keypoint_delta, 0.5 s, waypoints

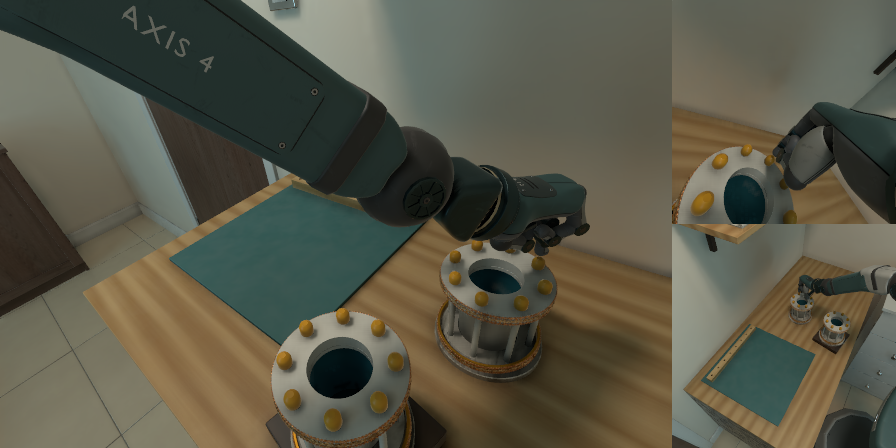R 204 275 305, 34 93 16, 91 -36 19, 0, tips 21 44 80, 18 46 124, 6 44 74. Base. Camera 425, -7 57 82, 99 13 0

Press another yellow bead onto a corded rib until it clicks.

R500507499501500500501499499t500500500i500500500m500500500 B500500500
